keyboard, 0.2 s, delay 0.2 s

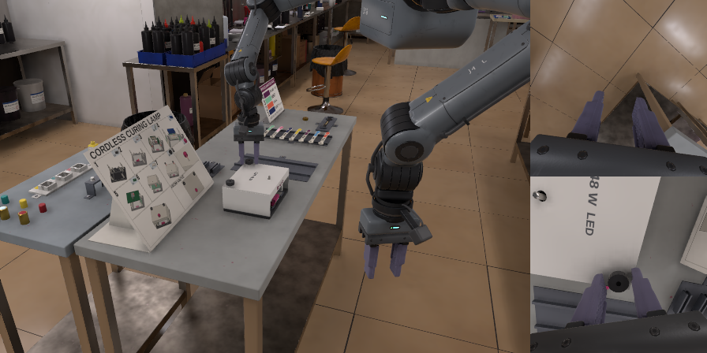R -51 590 1329, 0 100 0, -100 0 -4, 35. L 223 527 680, 0 100 0, -99 0 -12, 40. Base. Camera 693, 0 44 90, 100 0 0

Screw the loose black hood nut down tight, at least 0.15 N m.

R> q23 x18
